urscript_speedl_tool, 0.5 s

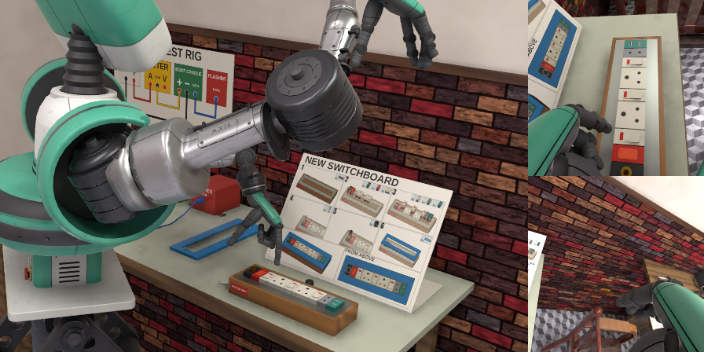R 210 138 1080, 0 100 0, 93 0 38, 96, tips 15 -12 123, 21 106 124, 4 106 125, -13 107 122, -28 104 102. L 18 645 1417, -33 89 -31, -94 -30 15, 72, tips 15 12 123, 15 -106 123, 7 -44 74, -10 -40 66, -21 -39 60. Base. Camera 744, 2 31 95, 100 -6 0

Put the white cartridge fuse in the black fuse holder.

speedl(in_tool([0.000, 0.000, 0.000, 0.00, 0.00, 0.00]), a=5) # right
rq_move(0) # right
set_thumb([0.000, 0.000, 0.000]) # right
set_index([0.000, 0.000, 0.000]) # right
set_middle([0.000, 0.000, 0.000]) # right
set_ring([0.000, 0.000, 0.000]) # right
set_little([0.000, 0.000, 0.000]) # right
speedl(in_tool([0.004, 0.024, -0.010, 0.20, 0.09, -0.33]), a=5) # left
rq_move(133) # left
set_thumb([-0.001, -0.034, 0.000]) # left
set_index([0.000, 0.038, -0.006]) # left
set_middle([0.000, 0.000, 0.000]) # left
set_ring([0.000, 0.000, 0.000]) # left
set_little([0.000, 0.000, 0.000]) # left
set_base([0.000, 0.000, 0.000])
